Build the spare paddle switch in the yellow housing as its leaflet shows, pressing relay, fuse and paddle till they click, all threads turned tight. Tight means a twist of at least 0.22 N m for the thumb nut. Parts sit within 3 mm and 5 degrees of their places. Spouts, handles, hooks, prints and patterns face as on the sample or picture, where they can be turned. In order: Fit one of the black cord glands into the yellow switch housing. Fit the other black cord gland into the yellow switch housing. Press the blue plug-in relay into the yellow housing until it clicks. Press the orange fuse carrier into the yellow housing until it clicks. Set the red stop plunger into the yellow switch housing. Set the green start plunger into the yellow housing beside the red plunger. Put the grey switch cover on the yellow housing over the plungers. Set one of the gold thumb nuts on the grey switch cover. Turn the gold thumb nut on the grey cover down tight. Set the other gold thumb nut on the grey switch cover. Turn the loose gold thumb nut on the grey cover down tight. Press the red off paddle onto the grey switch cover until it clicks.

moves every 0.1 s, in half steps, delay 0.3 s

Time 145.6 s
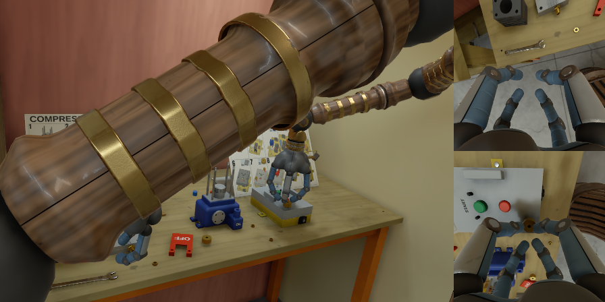C517 R563619532500600501467500406030t500472678i525498677m498522676r477509677e660510533 L450607414466591523553498585043t500531678i531500679m500469679r469500679e464534294

R434504451499558502500e440544492
R437508451500558503500r499498501
R438510449502556501500
R437510451502556501500r500499500
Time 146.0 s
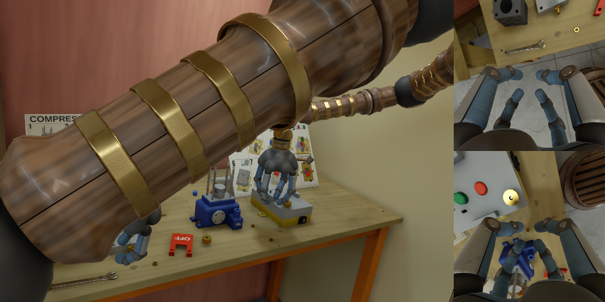C517 R548619522500600500431500428037t500471678i528499678m499528678r471502678e648520532 L450607414466591523553498585043t500531678i531500679m500469679r469500679e464534294

R435510450499556502500
R434510451499556502500e432546475
R431510452502558501500e429542472
R428510452502558501500e425542467
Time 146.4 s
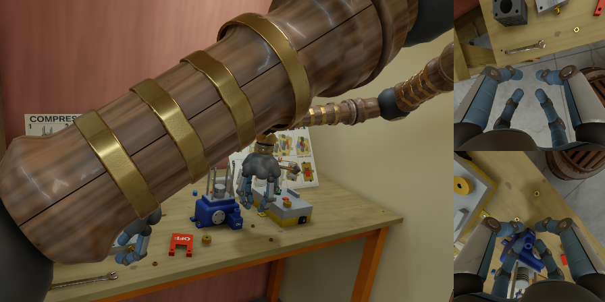C517 R534622511500600500407500463038t500471678i529500678m499529679r471500679e635532527 L450607413466591523553498585043t500531678i531500679m500469679r469500679e464534294

R427512451499556502500e423542463
R424518452499556502500e421538459
R426522453500554500500
R434528458502548501500
